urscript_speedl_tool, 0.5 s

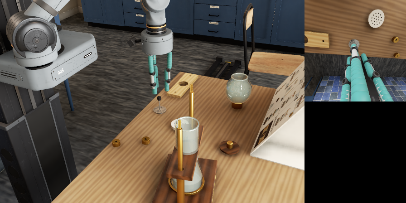R -7 541 979, 0 100 -1, 38 -1 -93, 37. Camera 638, -3 52 85, 100 6 0

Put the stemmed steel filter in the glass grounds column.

speedl(in_tool([-0.002, -0.002, 0.031, 0.02, -0.01, 0.00]), a=5)
rq_move(181)
